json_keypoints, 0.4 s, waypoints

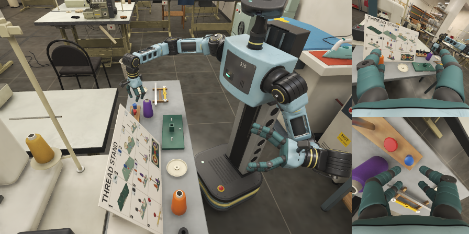R 529 -323 87, 0 0 -100, 36 -93 0, 35, tips 19 -26 131, 19 26 131, -19 26 131, -19 -26 131. L 330 367 279, 73 -68 -7, -62 -70 35, 112, tips 19 66 131, 19 -66 131, -19 -66 131, -19 66 131. Base. Camera 725 631 754, -32 -68 -66, -91 42 1
{"right": {"points": [529.2, -322.9, 207.0, 519.4, -297.6, 86.9, 539.4, -349.2, 87.1], "thumb": [18.6, -25.8, 130.7], "index": [18.6, 25.7, 131.0], "middle": [-18.6, 25.7, 131.0], "ring": [-18.6, -25.6, 131.0]}, "left": {"points": [243.1, 448.4, 287.0, 289.4, 320.5, 301.5, 371.4, 412.7, 255.6], "thumb": [18.6, 66.1, 131.0], "index": [18.6, -66.1, 131.0], "middle": [-18.6, -66.1, 131.0], "ring": [-18.6, 66.2, 131.0]}, "base": [0.0, 0.0, 0.000]}

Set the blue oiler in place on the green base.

{"right": {"points": [532.4, -319.4, 160.7, 522.2, -293.9, 40.6, 542.7, -345.5, 40.8], "thumb": [18.6, -26.1, 130.7], "index": [18.6, 26.3, 130.6], "middle": [-18.6, 26.3, 130.6], "ring": [-18.6, -26.3, 130.6]}, "left": {"points": [243.2, 448.4, 286.9, 289.6, 320.4, 301.4, 371.6, 412.7, 255.6]}, "base": [-0.1, 0.0, 0.000]}
